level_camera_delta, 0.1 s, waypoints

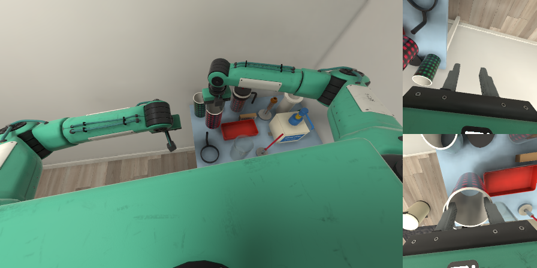R 61 576 433, 0 100 3, 98 -1 19, 54. L -137 566 320, -7 94 33, -98 0 -19, 38. Base. Camera 801, 0 89 46, 100 0 0

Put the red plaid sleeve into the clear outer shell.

R546447465497500500504 L500500501 B500500500
